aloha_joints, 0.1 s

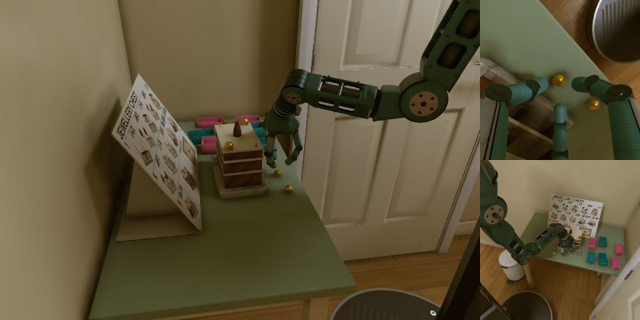R joints -4 8 90 -31 -71 -128, 473 -26 855, 0 0 -100, -71 70 0, 36, tips 0 -26 153, 23 13 153, -23 13 152. Torso joints 787. Base. Camera 254 797 1331, 33 -81 -49, -93 -37 -1
[-0.067, 0.133, 1.566, -0.533, -1.242, -2.236, 0.24, 0.000, -0.026, 0.153, 0.023, 0.013, 0.153, -0.023, 0.013, 0.152, 0.787, 0.000, 0.000, 0.000]

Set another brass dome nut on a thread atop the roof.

[-0.067, 0.133, 1.540, -0.538, -1.220, -2.222, 0.25, 0.000, -0.026, 0.153, 0.023, 0.013, 0.153, -0.023, 0.013, 0.152, 0.787, 0.000, 0.000, 0.000]
